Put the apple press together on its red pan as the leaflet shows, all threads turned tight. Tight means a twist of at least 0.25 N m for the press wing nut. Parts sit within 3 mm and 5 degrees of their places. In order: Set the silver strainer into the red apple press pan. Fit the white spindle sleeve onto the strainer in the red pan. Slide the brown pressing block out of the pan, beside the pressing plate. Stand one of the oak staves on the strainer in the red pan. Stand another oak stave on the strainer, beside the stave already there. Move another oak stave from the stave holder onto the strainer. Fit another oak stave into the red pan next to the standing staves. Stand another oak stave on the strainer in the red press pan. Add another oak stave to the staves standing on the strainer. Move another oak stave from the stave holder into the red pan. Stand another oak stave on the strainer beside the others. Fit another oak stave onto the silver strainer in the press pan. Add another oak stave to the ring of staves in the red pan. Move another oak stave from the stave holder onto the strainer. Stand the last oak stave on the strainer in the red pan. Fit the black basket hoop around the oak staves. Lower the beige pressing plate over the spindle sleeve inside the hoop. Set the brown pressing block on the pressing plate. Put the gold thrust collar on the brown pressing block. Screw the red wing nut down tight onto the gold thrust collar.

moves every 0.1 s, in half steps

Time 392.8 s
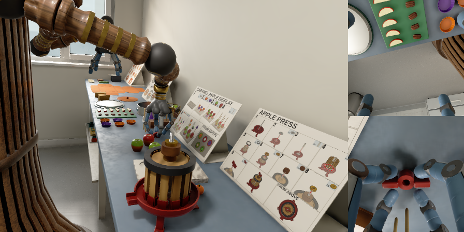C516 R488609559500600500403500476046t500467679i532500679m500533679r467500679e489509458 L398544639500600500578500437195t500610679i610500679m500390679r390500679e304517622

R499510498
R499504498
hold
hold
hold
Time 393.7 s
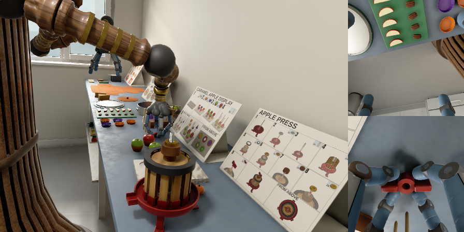C516 R489611559500600500403500476036t500472679i528500679m500528679r472500679e488510458 L398544639500600500578500437195t500610679i610500679m500390679r390500679e304517622

Rt500505500i495500500m500495500r505500500
Rt500505500i495500500m500495500r505500500
Rt500505500i495500500m500495500r505500500
Rt500505500i495500500m500495500r505500500
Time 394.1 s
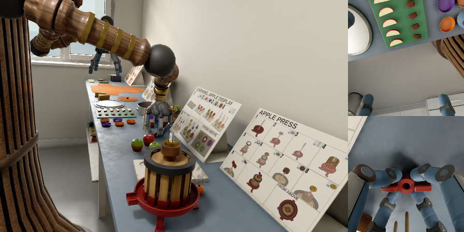C516 R489611559500600500403500476026t500477679i523500679m500523679r477500679e488510458 L398544639500600500578500437195t500610679i610500679m500390679r390500679e304517622

Rt500499500i499500500m500499500r502500500
Rt500506496i490500495m500490495r509500495
Rt500512492i482500489m500482489r518500489
Rt500517491i476500486m500476486r523500486
R499490498
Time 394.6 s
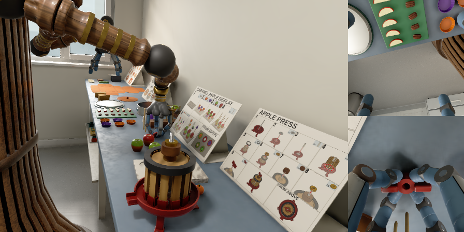C516 R489611559500600500403500476023t500479678i522500678m500522678r479500678e488510459 L398544639500600500578500437195t500610679i610500679m500390679r390500679e304517622

R498478496m500478487
R498452496e509472500
R499420498e514456498
R501398497e517448490
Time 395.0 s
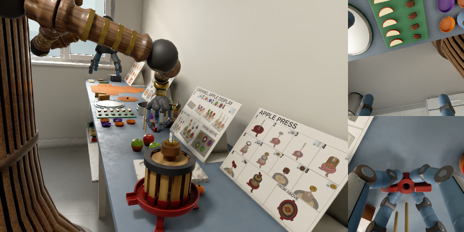C516 R489604559501600500403501476023t500479678i522500678m500522678r479500678e491505457 L398544639500600500578500437195t500610679i610500679m500390679r390500679e304517622

R498394492e516450488
R504406471500504500500e519452474
R510422442499510503500e522458448
R517440419499514503500
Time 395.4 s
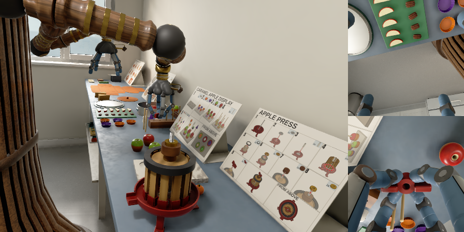C516 R490581552501600500402501479023t500479678i521500678m500522678r479500678e495494449 L398545639500600500578500437195t500610679i610500679m500390679r390500679e304517622

R518458407501514502500
R519470400498514501500e513484410
R519472400498516501500e508482410
R520472402498516501500e503488408
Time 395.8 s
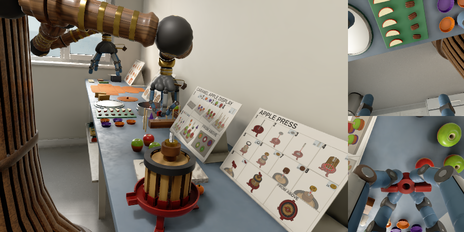C516 R494574534501600501401501489023t500479678i521500678m500522678r479500678e498490428 L398544638500600500578500437195t500610679i610500679m500390679r390500679e304517622

R519474400498516501500e499488408
R518474398498516501500e495484410
R518474398499516503500e490486408
R517472399499516503500e485484408
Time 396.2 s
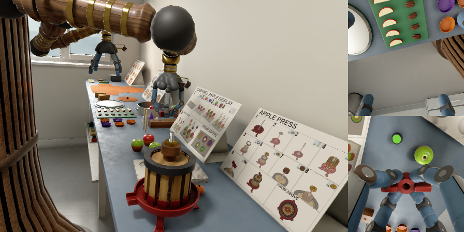C516 R499568510500600501400500502023t500479678i521500678m500522678r479500678e497487406 L398544639501600500578500437195t500610679i610500679m500390679r390500679e304517622

R515472400498516501500e481484414
R513472401498514501500e477482414
R512472399498514501500e472484412
R511474397498516501500e466482410
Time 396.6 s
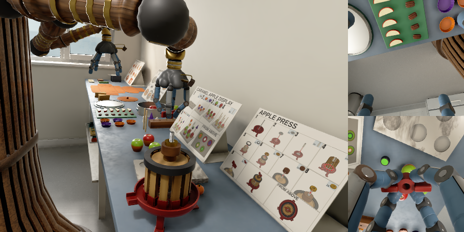C516 R502562489500600501401500514023t500479678i521500678m500522678r479500678e491484385 L398544639500600500578500437195t500610679i610500679m500390679r390500679e304517622

R508474399498516501500e463480411
R506472400498516501500e459482418
R506472400498516501500e453482414
R503472399500516500500e446480419
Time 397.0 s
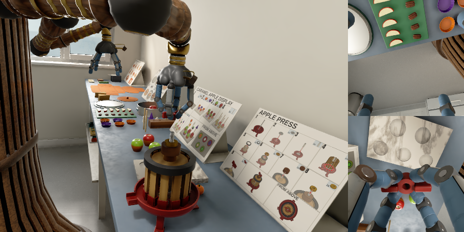C516 R504557470500600500403500525023t500479678i521500678m500522678r479500678e482480365 L398544639500600500578500437195t500610679i610500679m500390679r390500679e304517622

R501474400500516500500e444484423
R501472398498514501500e441482426
R499476399499514503500e437482428
R497472400498516501500
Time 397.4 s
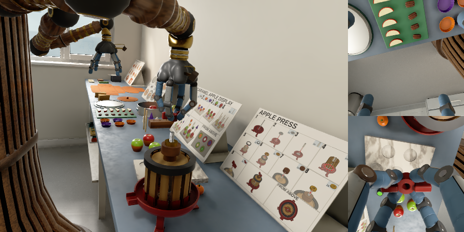C516 R505551445500600501407500537023t500479678i521500678m500522678r479500678e467476347 L398544639500600500578500437195t500610679i610500679m500390679r390500679e304517621

R497474400498516501500
R497470400500516500500
R497474400500516500500e424484443
R497476400498514501500e429476452
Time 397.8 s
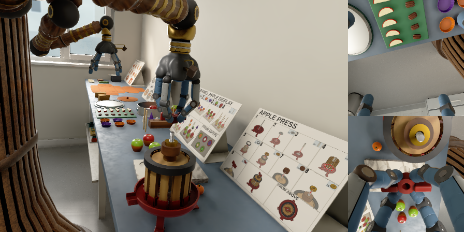C516 R504545423500600501412500548023t500479678i521500678m500522678r479500678e450473333 L398544639500600500578500437195t500610679i610500679m500390679r390500679e304517622

R496478402498514501500e432484459
R496492427498512501500e449494471
R499512461
R500518487500502500500
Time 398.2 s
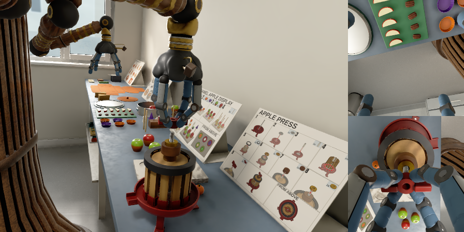C516 R504544407500600500416500555023t500479678i521500678m500522678r479500678e439472326 L398544638501600500578500437195t500610679i610500679m500390679r390500679e304517622

hold
hold
R496498500497500499500
hold
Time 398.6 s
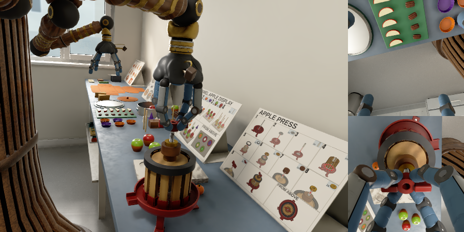C516 R504546407500600500417500555023t500479678i521500678m500522678r479500678e439472326 L398544638500600500578500437195t500610679i610500679m500390679r390500679e304517622

R497498499500500500500
R498502501
R498508501
R498512501
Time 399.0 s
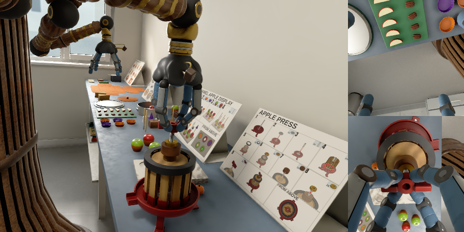C516 R504546407500600500417500555023t500479678i521500678m500522678r479500678e439473326 L398544638500600500578500437195t500610679i610500679m500390679r390500679e304517622

R498514501
R497510499i477499487m501478487
R497502499
hold
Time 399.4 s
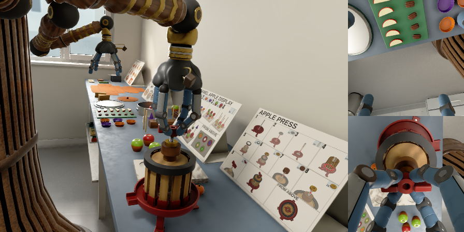C516 R504549407500600500417500555023t500479678i521500678m500521678r479500678e439475326 L398544638500600500578500437195t500610679i610500679m500390679r390500679e304517622

hold
R497500499
R497506499
R497510499
R497514499
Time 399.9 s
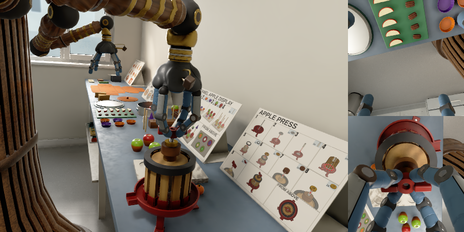C516 R504551407500600500417500555023t500479678i522500678m500521678r479500678e439476326 L398544638500600500578500437195t500610679i610500679m500390679r390500679e304517622

R498512501
R498506501
R497502499
hold
hold
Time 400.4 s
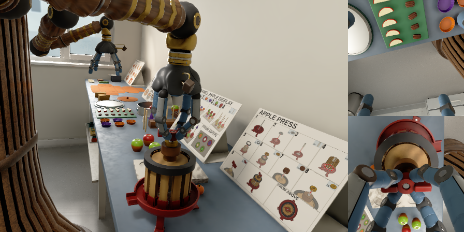C516 R504552407500600500417500555023t500479678i521500678m500521678r479500678e439477326 L398544638500600500578500437195t500610679i610500679m500390679r390500679e304517622

R497502499500540500500t500508496i488500494m501489494r511500494e500502500
R496502497500582500500t500499500i499500500m500499500r501500500
R492502497500594500500i501500500m500501500r499500500e497506499
R485500496500592500500t500498500i501500500m499501500r499499500
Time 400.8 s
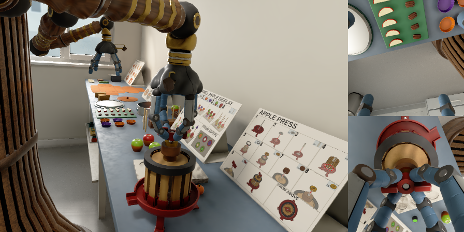C516 R504552407500600500444500583025t500478679i522499679m500523679r478501679e439477326 L398544639500600500578500437195t500610679i610500679m500390679r390500679e304517622

R481500498500590500500t500499499i502501499m500502499r499499499e491504495
R479500503501590502500t500498500i503501500m500503500r500499499e494508496
R479500508501588502500t500491500i510501500m500509500r496498498e496510497
R484500512501588502500t500486500i515501500m500514500r491497497e506508504
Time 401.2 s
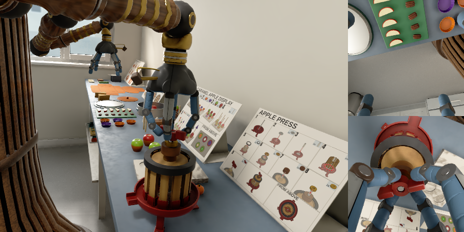C516 R501552408501600500517500598033t500474679i526499678m500526678r466503681e437479325 L398544639500600500578500437195t500610679i610500679m500390679r390500679e304517622

R485500516501588502500t500483500i519501500m500517500r487496496e509510505
R491500518501590502500t500483500i519500501m500519501r483495496e511510506
R500498518500590500500t500482500i519500501m500519501r480495496
R493498512500572500500t500482500i518500500m500520500r477495496
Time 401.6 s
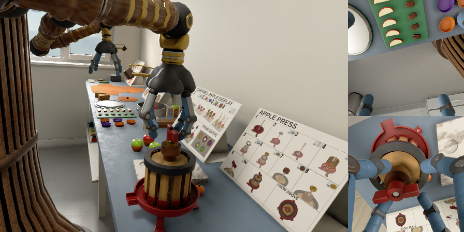C516 R500552412500600500576500565075t500452679i547500679m500547679r447501677e440481326 L398544638500600500578500437195t500610679i610500679m500390679r390500679e304517622

R471498500500530500500i513500500m500514500r480496498
R451498494500498500500r486497499
R439498507500488500500r494498501
R444500526501486502500r500498502e500496500
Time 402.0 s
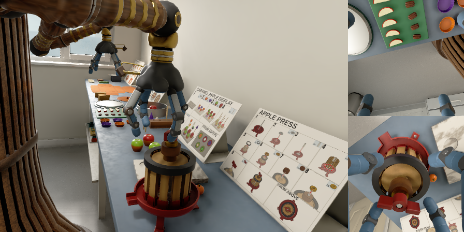C516 R493552412501600500582500557101t500440679i560500679m500560679r427499675e436482324 L398544638500600500578500437195t500610679i610500679m500390679r390500679e304517622

R463500544501486502500i501500500r505499503
R487500552501486502500r509500503
R511500552501486502500r511502502
R531500538500484500500r511503501
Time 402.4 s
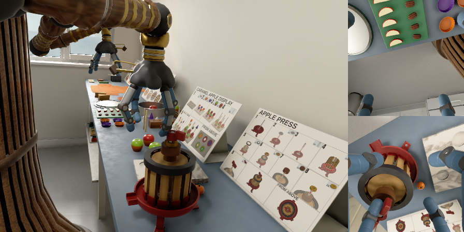C516 R487552423500600500575500566101t500440679i560500679m500560679r433492678e444482329 L398544638500600500578500437195t500610679i610500679m500390679r390500679e304517622

R548500517500484500500r508507501
R554502492503482501500r504510501
R549504468503482501500r499511502
R533502447502484499500r498507501e472496482
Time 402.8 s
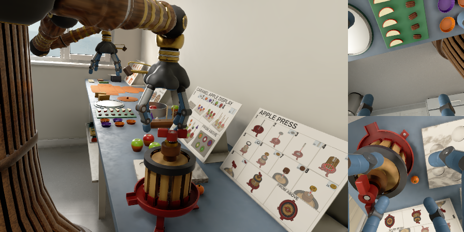C516 R498552423500600499567501574101t500440679i561500679m500560679r443500679e448482332 L398545639500600500578500437195t500610679i610500679m500390679r390500679e304517622

R509500434502486499500r497503501e453488471
R484500433502486499500r497500500
R459498442500486500500r496499500
R446498461500486500500r496498500
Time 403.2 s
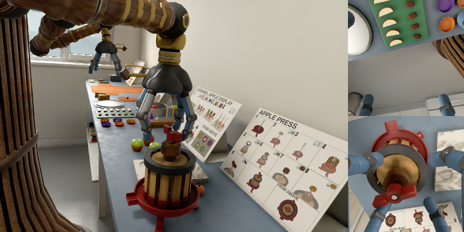C516 R496552410500600500558500582101t500440679i561500679m500560679r440506679e436480324 L398544638500600500578500437195t500610679i610500679m500390679r390500679e304517622

R440500484500486500500
R440500508500486500500r500496500
R450500530498486501500r503495500
R470500545498486501500r504495499e533496513
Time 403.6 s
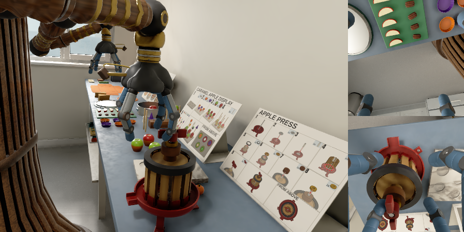C516 R484553410501600500548500588101t500440679i561500679m500560679r435501680e430481322 L398544638500600500578500437195t500610679i610500679m500390679r390500679e304517622

R493500552501486502500r505497499e551496524
R517500545501486502500r505500499
R538500533501486502500r504503500
R551500514500484500500r500504501
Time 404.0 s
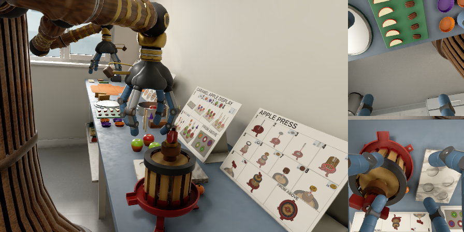C516 R487552419500600499540500592101t500440679i561500679m500560679r444492678e440480327 L398544638500600500578500437195t500610679i610500679m500390679r390500679e304517622

R556504487503482501500r497505501
R548502462503484501500r496506501
R530500442500486500500r495505501
R506500433500486500500r495504501e452490474
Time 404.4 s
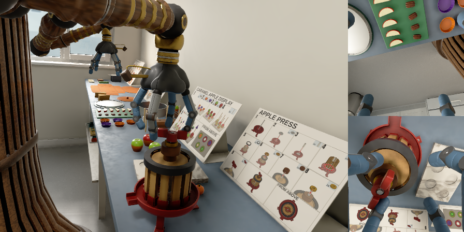C516 R497553414500600500528500596101t500440679i561500679m500560679r442502679e440480326 L398544639500600500578500437195t500610679i610500679m500390679r390500679e304517622

R480500434502486499500e437488470
R459498446500486500500r497499500e432496468
R445498464500486500500r498497500e437498474
R441500488500486500500r501497499
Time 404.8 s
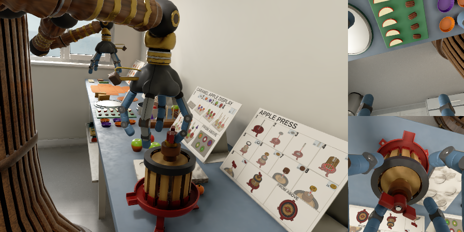C516 R490553402500600501517499599101t500440679i561500679m500560679r435504679e425479320 L398544638500600500578500437195t500610679i610500679m500390679r390500679e304517622

R444500513498486501500r503496499
R459500535498486501500r505497499
R478500548500486500500r506498499
R502500550500486500500r506501500
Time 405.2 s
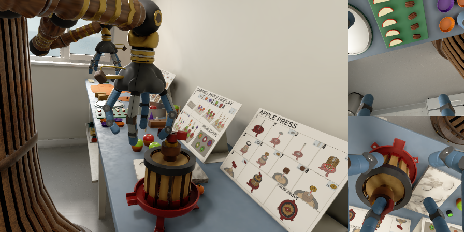C516 R481553408501600500507500600101t500440679i561500679m500560679r438495678e425479320 L398544638500600500578500437195t500610679i610500679m500390679r390500679e304517622

R526500545501486502500r504504500
R545500530501484502500
R557502508501482502500r497505501e542492520
R558502482501484502500r496504501
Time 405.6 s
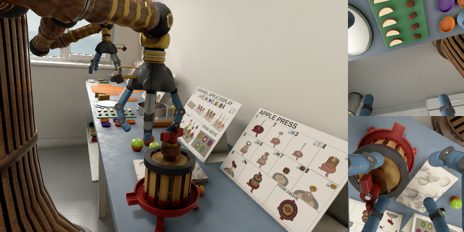C516 R490553414500600500495500600101t500440679i561500679m500560679r444499678e436479325 L398544639500600500578500437195t500610679i610500679m500390679r390500679e304517622

R546500456500486500500r495503501
R525500440502486499500
R501500431502486499500r496500501
R478500435499486498500
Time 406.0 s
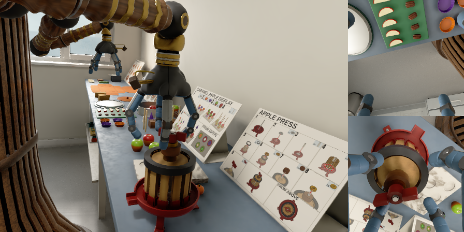C516 R496553403500600501484499599101t500440679i561500679m500560679r439504679e430479322 L398544639500600500578500437195t500610679i610500679m500390679r390500679e304517622

R461498450497488499500r498497500
R449498471498488501500r501496499e447490481
R443500496500486500500r503496499e459494488
R449500519500486500500r505497499e481494493
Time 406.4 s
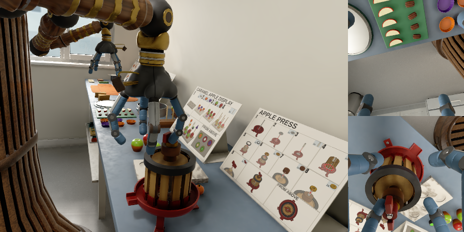C516 R486553396500600500473500596101t500440679i561500679m500560679r434500679e418477317 L398544638500600500578500437195t500610679i610500679m500390679r390500679e304517622

R464500537500486500500r506499499e511500504
R487498548500486500500r505501500e540504514
R511498552501484502500r504504500e560498520
R532502545501482502500e567504526
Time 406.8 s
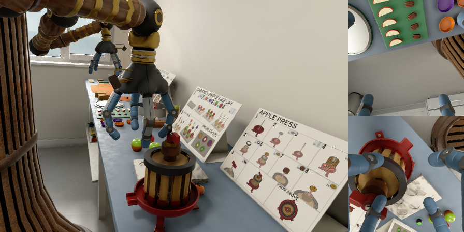C516 R483553404501600500464500593101t500440679i561500679m500560679r443494678e423477319 L398544638500600500578500437195t500610679i610500679m500390679r390500679e304517622

R552504526499484503500r498505501e561502522
R561502502499486503500r496505501
R559500475500484500500r495504501
R545500459500486500500
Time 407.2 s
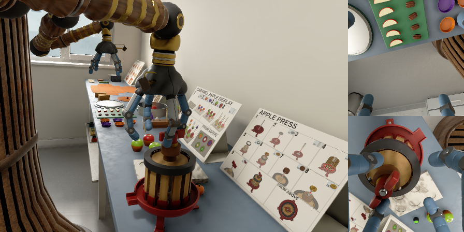C516 R495554406500600500453500588101t500440679i561500679m500560679r442502679e433477323 L398544639500600500578500437195t500610679i610500679m500390679r390500679e304517622

R524498458500490500500r496500500
R514498473499494498500r497498500
R516500501
R521502526r500496500
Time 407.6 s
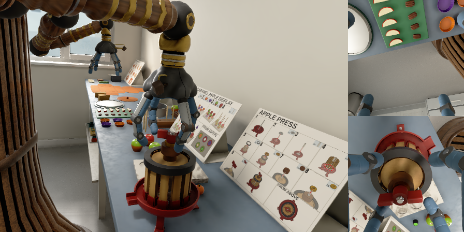C516 R500554401500600500448500585101t500440679i561500679m500560679r437504679e433478323 L398544638501600500578500437195t500610679i610500679m500390679r390500679e304517622

R522504536r501496500
R514502531e531500514
R505500515r502499500e513494505
hold
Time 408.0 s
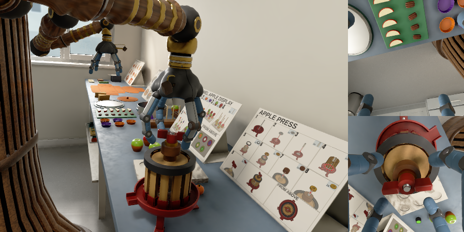C516 R504554407500600500448500585101t500440679i561500679m500560679r438500679e439477326 L398544639500600500578500437195t500610679i610500679m500390679r390500679e304517622

hold
hold
Rt500506502i496500501m500496501r504500501
Rt500505503
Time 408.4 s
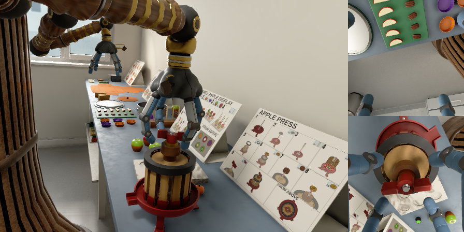C516 R504554407500600500448500585100t500441679i560500679m500560679r440500679e439477326 L398544638500600500578500437195t500610679i610500679m500390679r390500679e304517622

Rt500505503i496500502m500496502r504500502
Rt500506502i496500501m500496501r504500501
Rt500508501i496500501m500496501r504500501
Rt500510500i496500501m500496501r504500501
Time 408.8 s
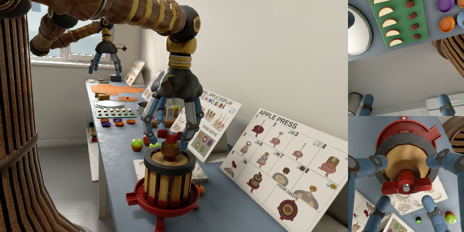C516 R504554407500600500448500585087t500449682i555500681m500555681r445500681e439477326 L398544638500600500578500437195t500610679i610500679m500390679r390500679e304517622

Rt500511499i496500501m500496501r504500501
Rt500511499i496500501m500496501r504500501
Rt500511498i496500501m500496501r505500501
Rt500511498i495500500m500495500r505500500
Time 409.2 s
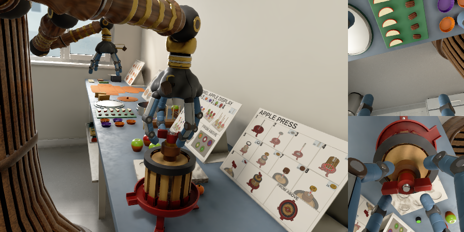C516 R504554407500600500448500585069t500462681i551500682m500551682r449500682e439477326 L398544638500600500578500437195t500610679i610500679m500390679r390500679e304517622

Rt500510498i494500500m500494500r506500500
Ri494500500m500494500r507500500
Rt500504499i489500497m500489497r512500497
Rt500506500i486500497m500486497r514500497
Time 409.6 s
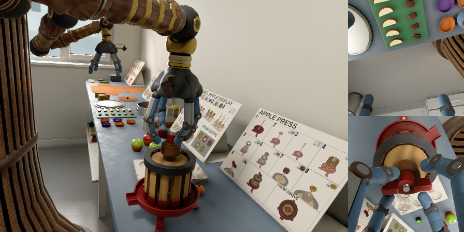C516 R504554407500600500448500585053t500472679i545500682m500545682r455500682e439477326 L398544638500600500578500437195t500610679i610500679m500390679r390500679e304517622

Ri488500497m500488497r513500497
Rt500505500i492500499m500492499
Rt500506499i494500499m500494499r507500499
Rt500501500i495500500m500495500r506500500
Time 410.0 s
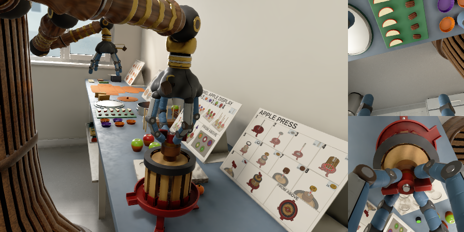C516 R504554407500600500448500585034t500478679i531500679m500531679r470500679e439477326 L398544638500600500578500437195t500610679i610500679m500390679r390500679e304517622

Ri495500500m500495500r505500500
Rt500500499i495500500m500495500r505500500
Ri495500500m500495500r506500500
Ri495500500m500495500r506500500
